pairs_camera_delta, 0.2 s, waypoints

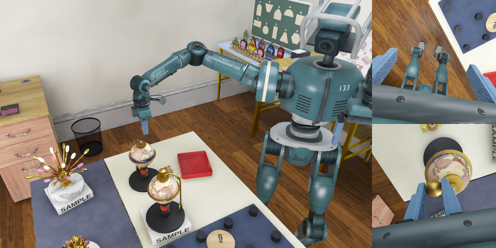R -175 23 1207, 0 84 55, 34 52 -79, 23. L 464 52 761, 1 83 55, -96 -15 24, 110. Base. Camera 1723, -1 -83 -55

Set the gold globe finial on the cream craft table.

R: position x=+29 y=-2 z=+89 rotation rx=+0.3 ry=+20.0 rz=+13.1 grip=-5 | L: position x=+0 y=+0 z=+0 | base forward=+0 left=+0 turn_left=+0.0
